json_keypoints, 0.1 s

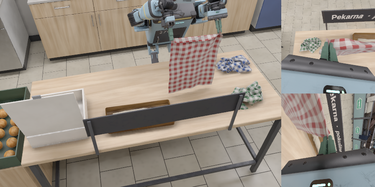R 684 -172 482, 69 1 -72, 72 0 69, 3. L 692 122 497, 68 0 -73, -19 -96 -18, 2. Base. Camera 1966 -582 1386, -69 11 -71, 19 98 -3
{"right": {"points": [601.5, -172.9, 569.5, 675.9, -172.1, 474.6, 692.4, -172.2, 490.3]}, "left": {"points": [610.3, 122.7, 584.3, 690.0, 111.6, 494.5, 694.3, 133.2, 498.5]}, "base": [0.0, 0.0, 0.000]}

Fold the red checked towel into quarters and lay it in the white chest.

{"right": {"points": [606.6, -173.7, 572.9, 683.4, -172.7, 479.8, 701.5, -172.9, 498.3]}, "left": {"points": [615.8, 122.7, 587.3, 698.1, 113.2, 500.0, 701.9, 132.5, 503.7]}, "base": [0.0, 0.1, 0.000]}
